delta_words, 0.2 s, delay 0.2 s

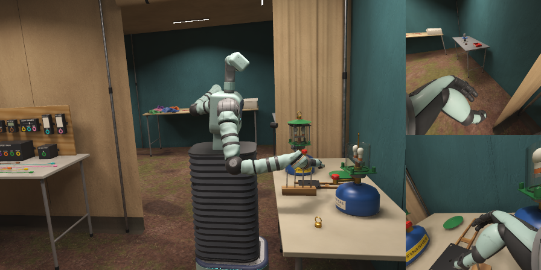R 522 484 1538, 12 51 85, 99 0 -14, 68, tips 13 -3 105, 18 79 106, 3 77 105. L 236 251 2480, 60 74 -31, -26 -19 -95, 30, tips 13 -18 104, 18 -61 105, 3 -60 105. Base. Camera 638, -1 18 98, 100 7 0

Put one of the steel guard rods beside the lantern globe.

R close 33t500518500i500484500m500481500 L right 0 open 1t500500500i500500500m500499500 B500500500
